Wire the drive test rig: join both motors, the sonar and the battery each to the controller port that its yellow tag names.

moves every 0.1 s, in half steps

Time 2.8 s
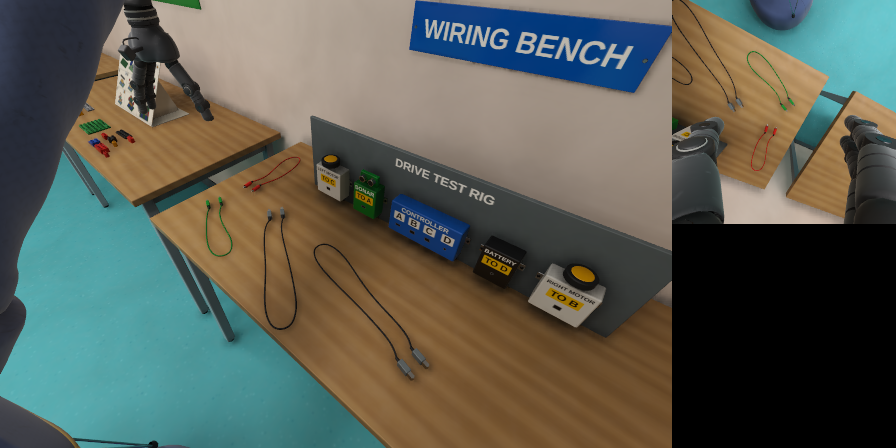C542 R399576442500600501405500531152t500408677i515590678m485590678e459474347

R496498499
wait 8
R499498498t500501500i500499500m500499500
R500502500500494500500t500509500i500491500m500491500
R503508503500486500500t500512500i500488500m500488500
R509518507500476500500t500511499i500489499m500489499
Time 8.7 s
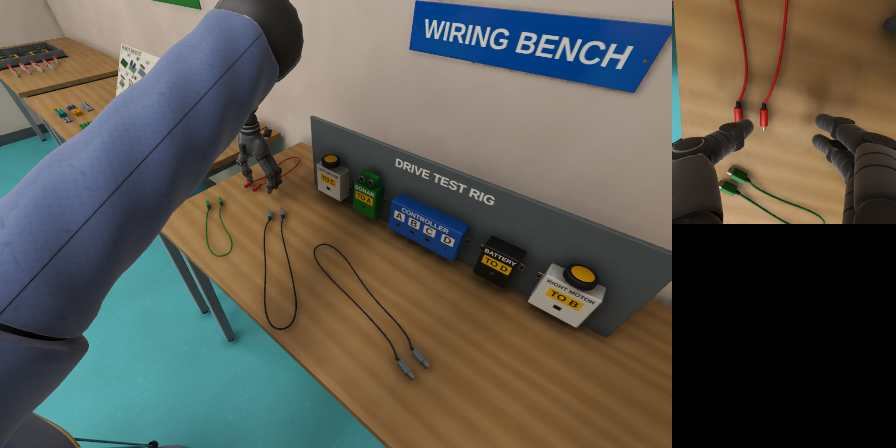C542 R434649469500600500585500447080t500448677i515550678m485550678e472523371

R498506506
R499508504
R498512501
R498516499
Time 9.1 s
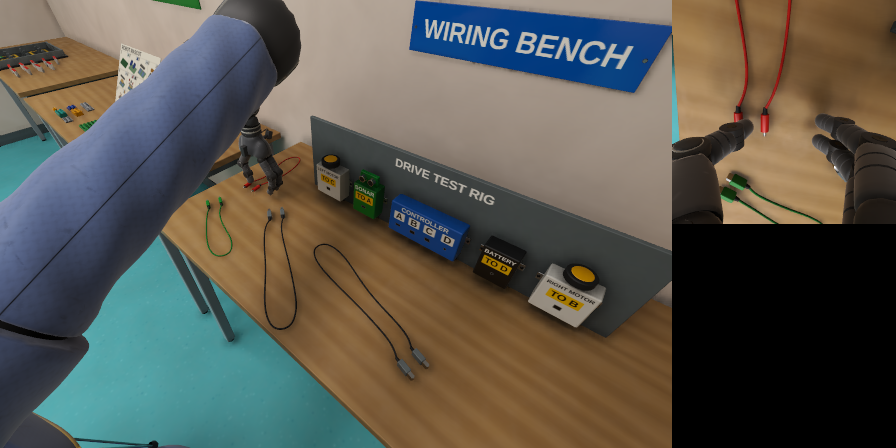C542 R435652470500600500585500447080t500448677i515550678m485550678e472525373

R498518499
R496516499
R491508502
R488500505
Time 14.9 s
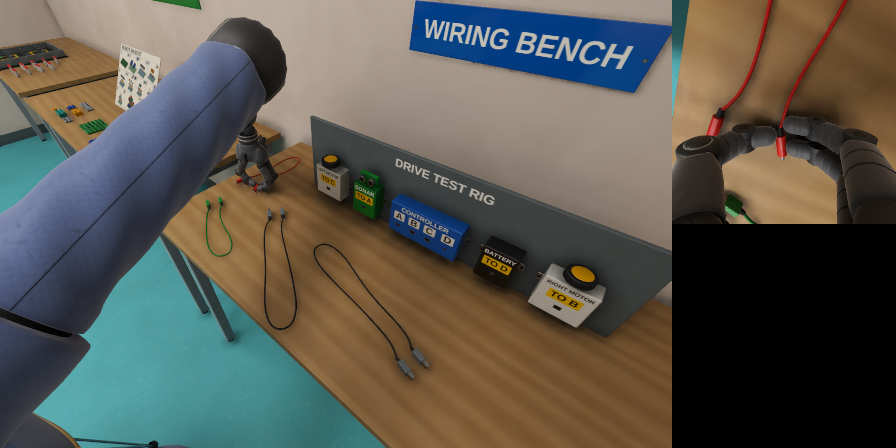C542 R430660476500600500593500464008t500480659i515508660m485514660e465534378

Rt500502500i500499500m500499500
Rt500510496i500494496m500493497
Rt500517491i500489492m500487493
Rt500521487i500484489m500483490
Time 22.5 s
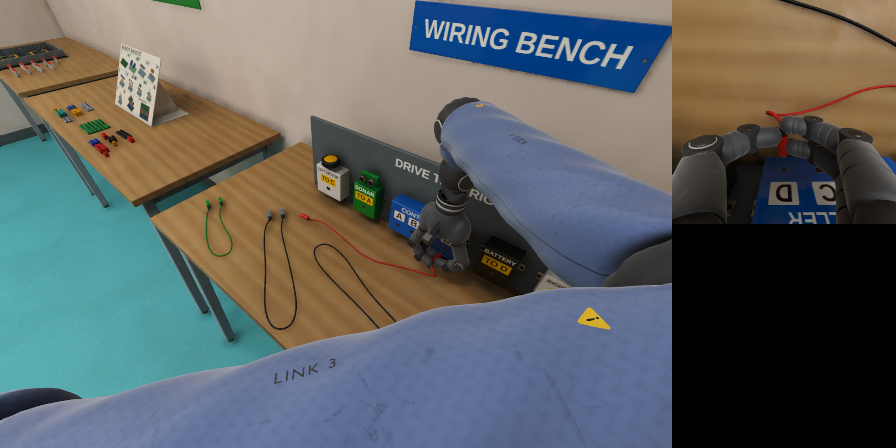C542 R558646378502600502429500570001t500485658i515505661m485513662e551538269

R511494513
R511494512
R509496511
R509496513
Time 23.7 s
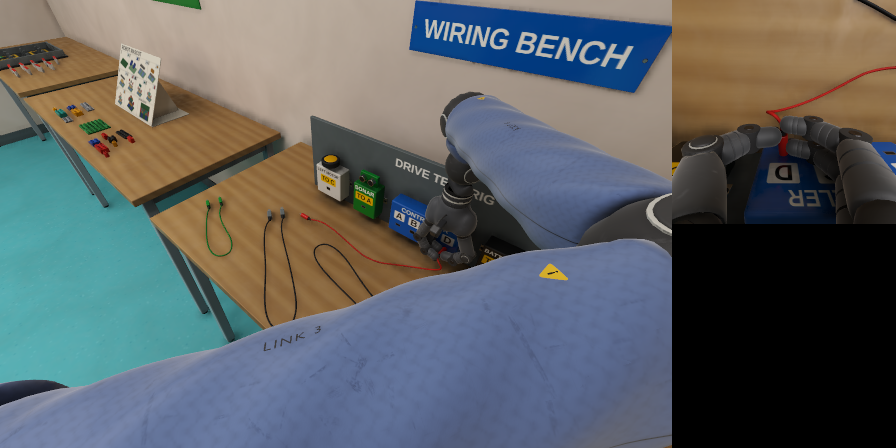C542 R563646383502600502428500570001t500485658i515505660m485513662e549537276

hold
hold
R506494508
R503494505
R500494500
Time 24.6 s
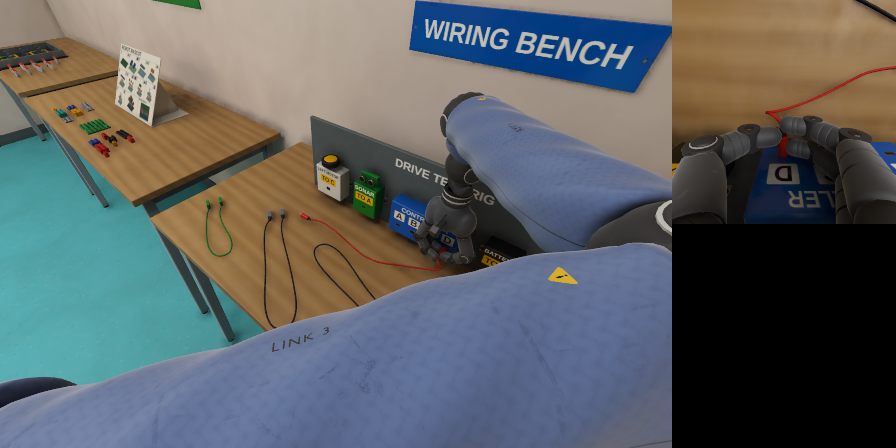C542 R562646383502600502429500570000t500486658i515504660m485513662e550536275

Rt500517489i500487490m500483489
Rt500506495i500500495m500494494
Rt500493500i500514499m500507498
Rt500488501i500518500m500511499
R496494499t500487502i500518500m500512499
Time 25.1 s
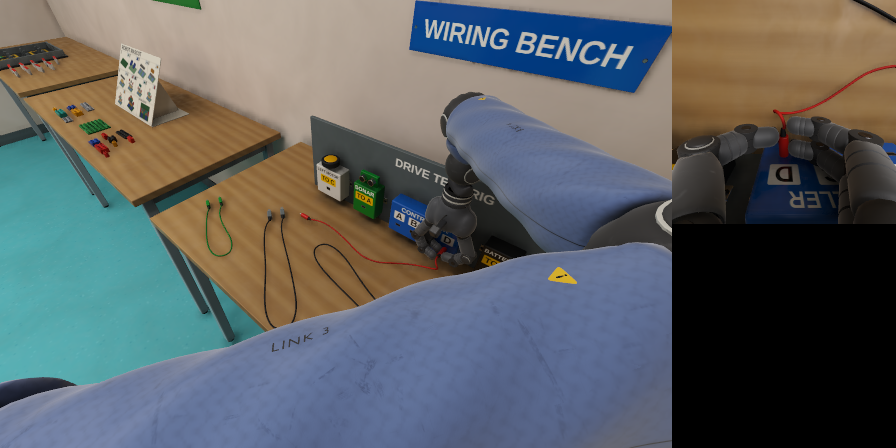C542 R562646382501600502429500570009t500483657i515512659m485516660e549536275

Rt500493501i500511501m500510500
Ri500504500m500507500
hold
hold
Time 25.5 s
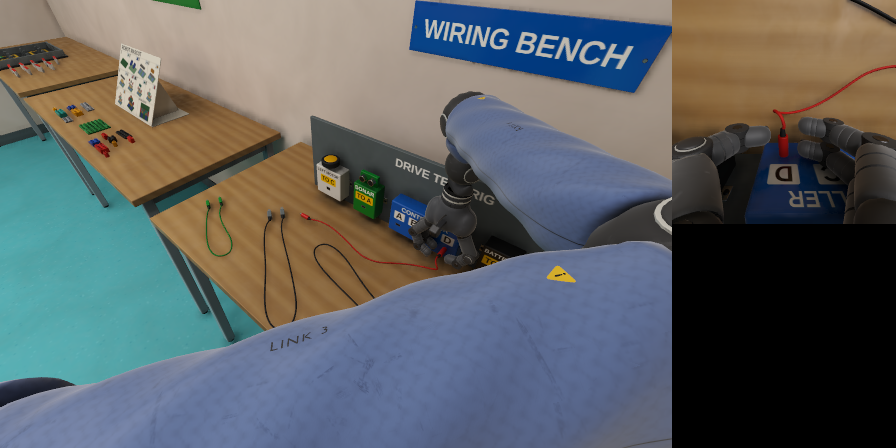C542 R562646382501600501429500570032t500473659i515526660m485528660e549536275

Rt500501500m500501500
Rm500499500
hold
Rm500498500
hold
R499492498m500498500
R497490497
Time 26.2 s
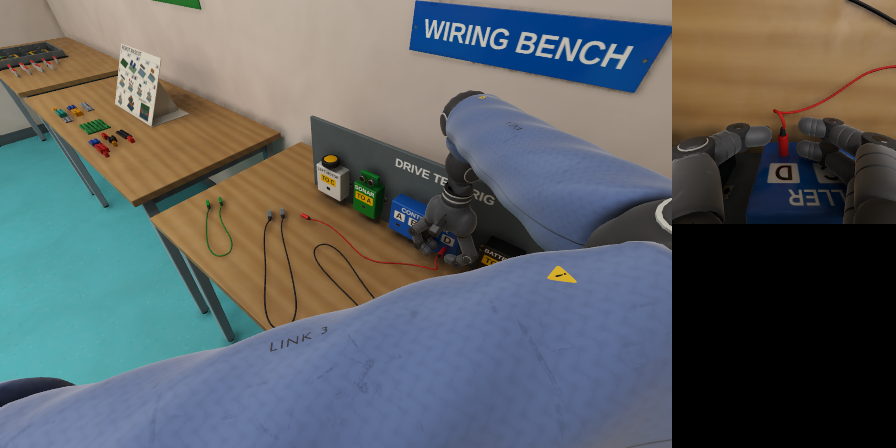C542 R562646382502600501429500570030t500474659i515526660m485526660e549536275

R497482497m500498500
R495474496
R488462492500498500500
R477452485500496500500
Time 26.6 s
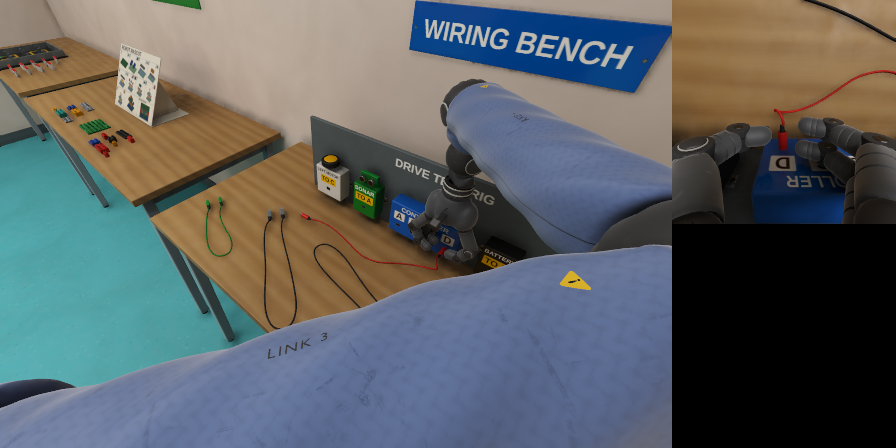C542 R561639381501600502428500570029t500474659i515525660m485525660e549535274

R462442481500492500500e499482483
R446434478500484500500e497476480
R431430480500478500500e497476482
R421432479498474501500e494470486
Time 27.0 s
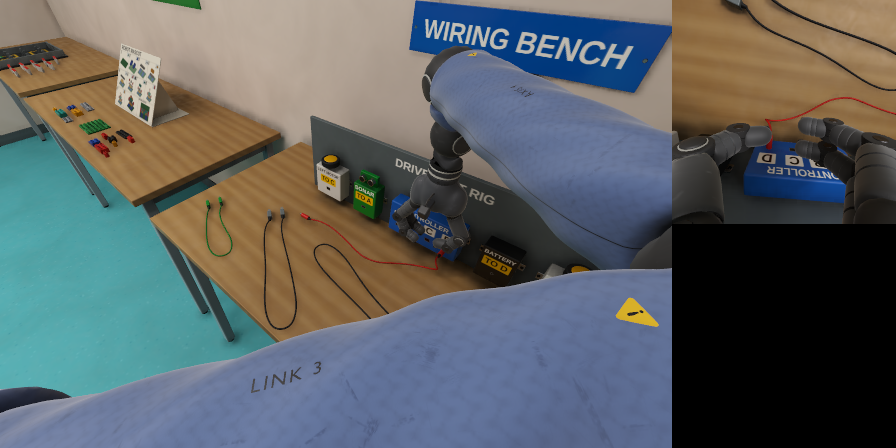C542 R548626377502600503420500560029t500474659i515525660m485525660e549530267

R416432480498472501500e487452488
R414432481498470501500e483446493
R411434485498468501500e482448497
R410438489498466501500e482452503
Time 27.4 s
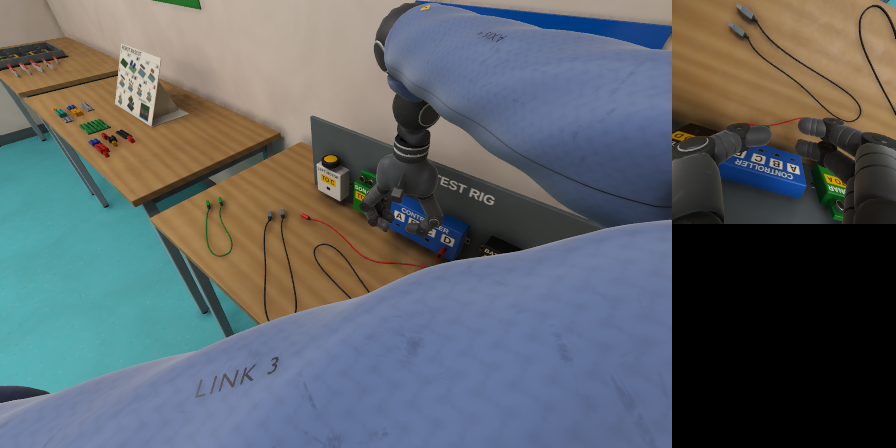C542 R530612373502600502408501539029t500474659i515525660m485525660e546519265

R408442494498464501500e475438507
R406448500499460504500e469430514
R403454505499456504500e471442521
R402462514498452501500
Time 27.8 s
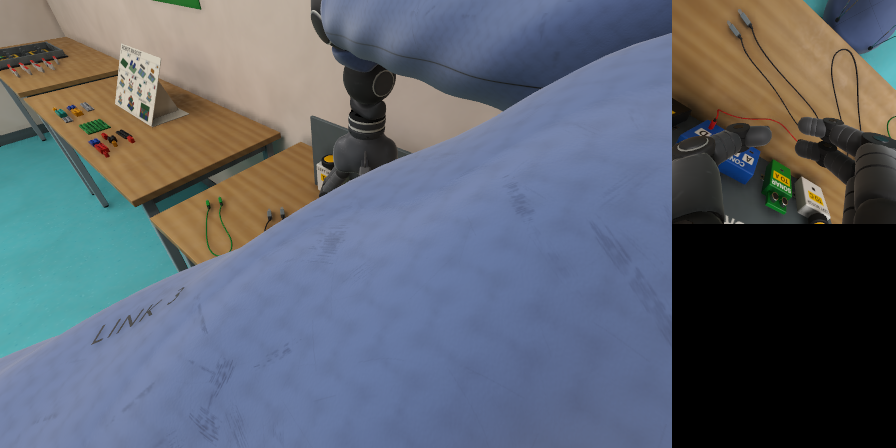C542 R509602373501600502400501509029t500474659i515525660m485525660e540505267

R408476523498450501500
R411488533499450502500e475472551
R420502539499450502500e475476557
R428516548499452502500
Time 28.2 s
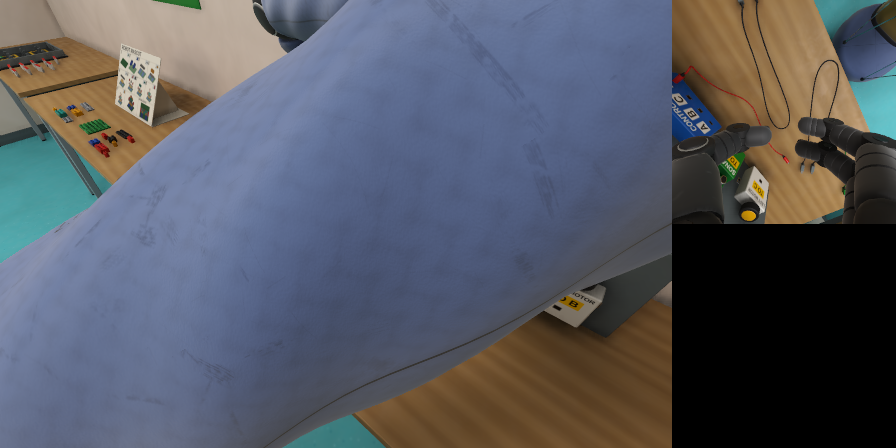C542 R493600380501600501403501475029t500474659i515525660m485525660e533497279

R440530556499454502500e485510575
R449542562501454502500
R456554566501454502500
R463560571502458501500
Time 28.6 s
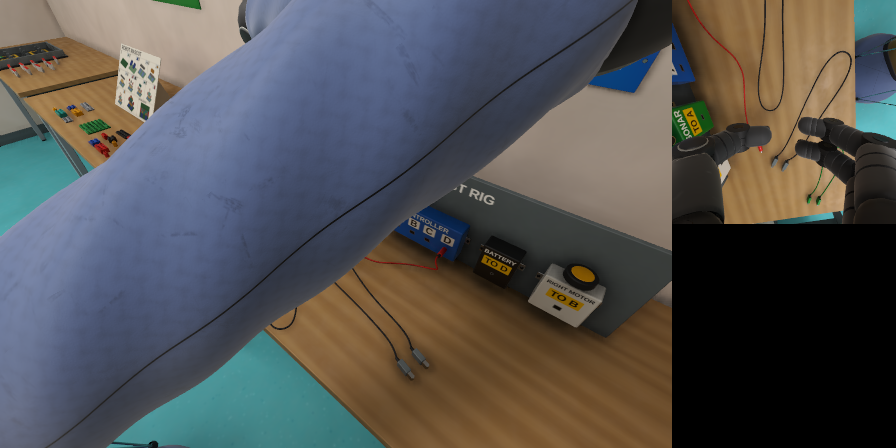C542 R481611395500600500420500440029t500474659i515525660m485525660e528498297

R471566573502460501500e474520582
R479570573502462501500e475524580
R485572573502466501500e477534579
R492576571502468501500e476538576
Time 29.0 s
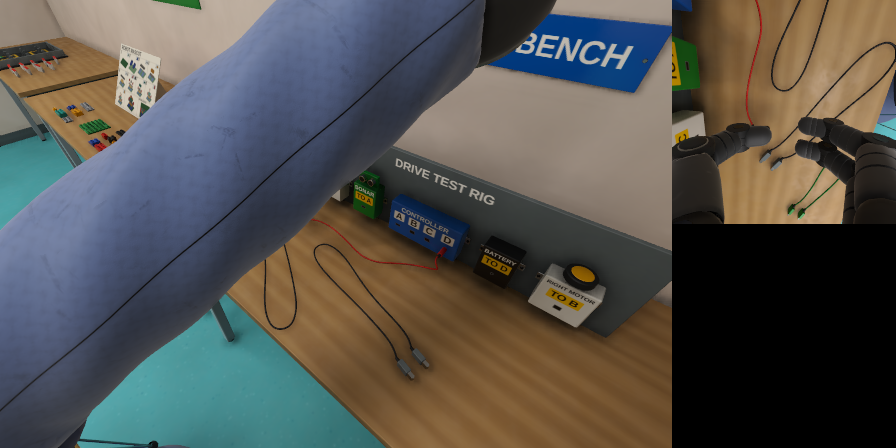C542 R476627412499600499440499420029t500474659i515525660m485525660e521502316

R495576569502470499500
R497576570504472499500
R500572566504476499500e492570562
R502566559502478499500e503588553
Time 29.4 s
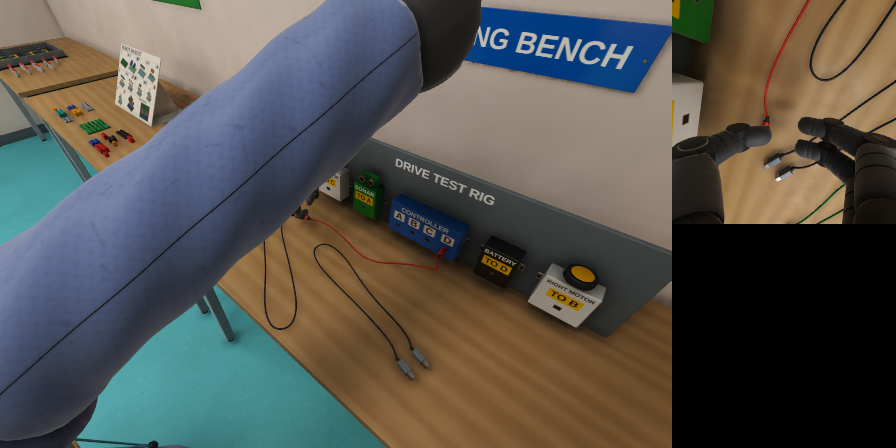C542 R476644427500600499458499409029t500474659i515525660m485525660e515512332

R501554546502482501500e499568541
R501536532502490501500e496544528
R499516516502494499500e502532515
hold
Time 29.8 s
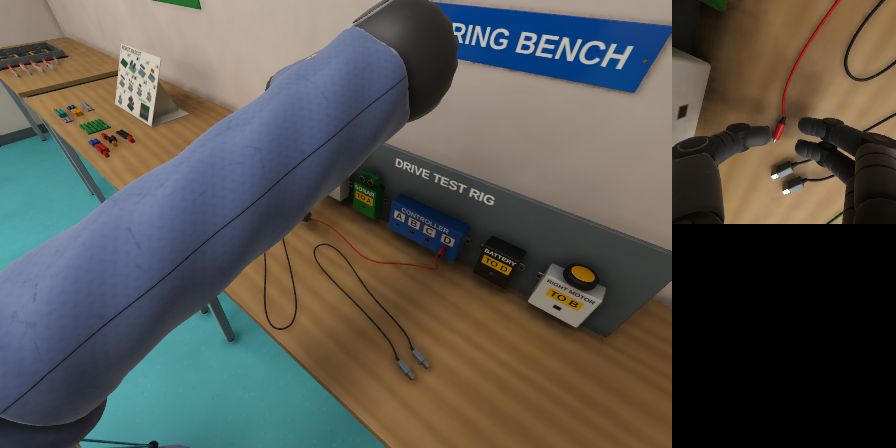C542 R476651433500600499465499406029t500474659i515525660m485525660e515523339

hold
hold
hold
R499504502
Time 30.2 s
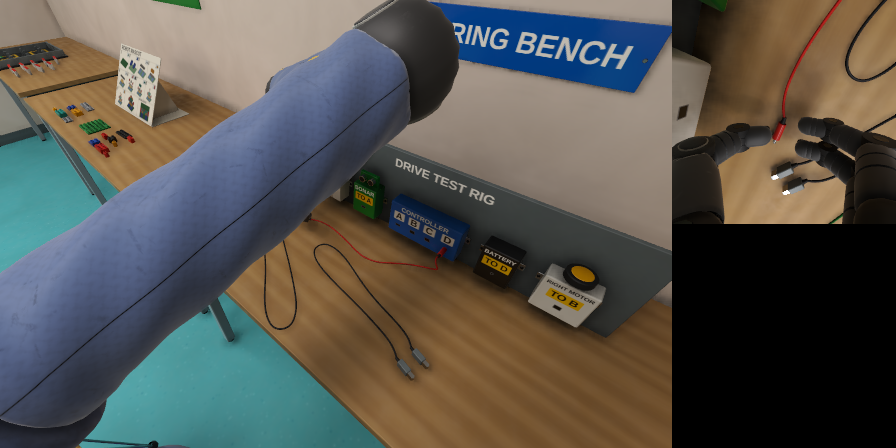C542 R476652433500600500465500406029t500474659i515525660m485525660e515523339

R501512502
R501516502500502500500
R499514502
R498514499
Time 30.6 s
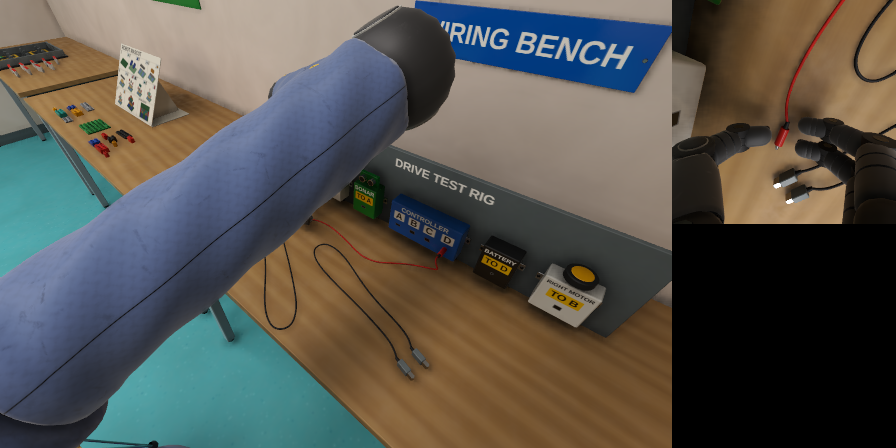C542 R477655434500600500464500407029t500474659i515525660m485525660e515526340

R499518498
R499520498
R498516499
R498508499
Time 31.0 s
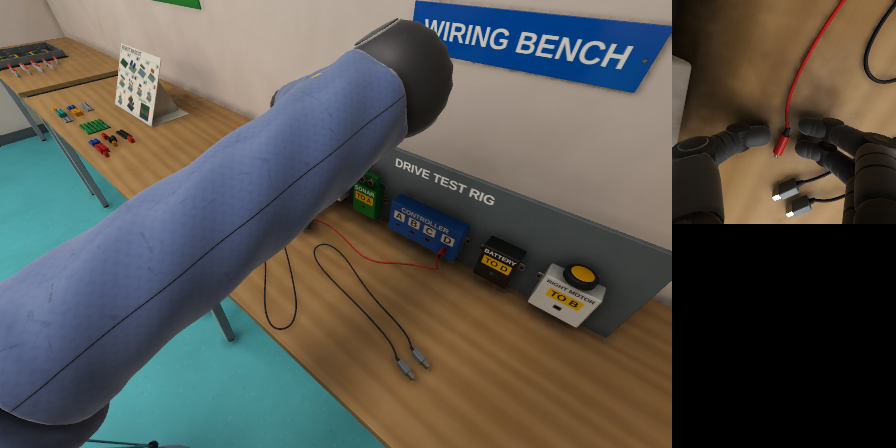C542 R477660434500600500464500407029t500474659i515525660m485525660e515528341

R496500499
hold
hold
Rt500504500i500496500m500496500
Ri500495500m500495500
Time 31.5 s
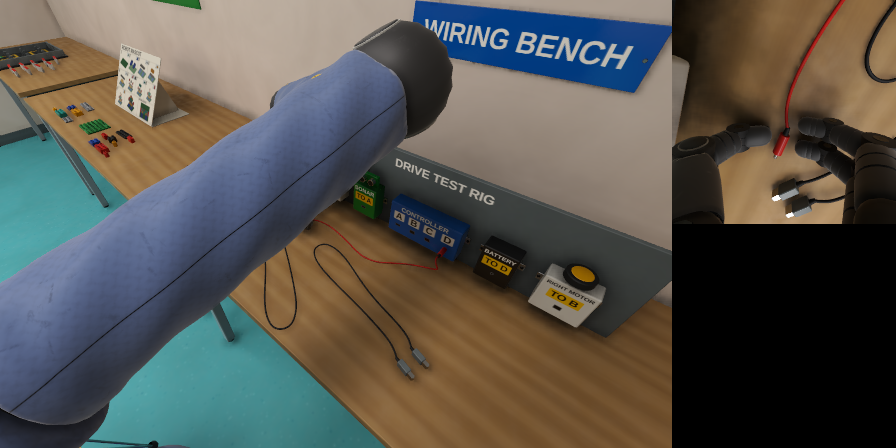C542 R477660434500600500464500407027t500475659i515525660m485524660e515529341

R498498499t500504500i500495500
Rt500503500i500495500m500495500
Rt500503500i500495500m500495500
Rt500503499i500495500m500495500
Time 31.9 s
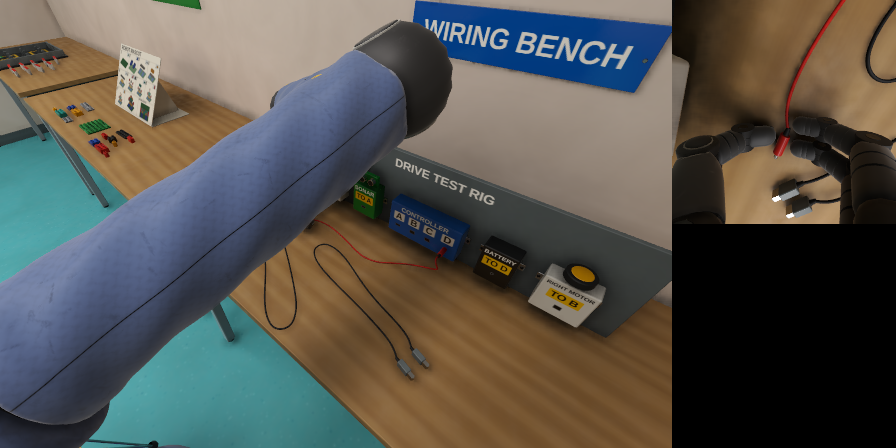C542 R477660434500600500464500407016t500479659i515518660m485518660e515529341

Rt500504499i500495500m500495500
Rt500504500i500495500m500495500
Ri500495500m500495500
Rt500504500i500495500m500495500
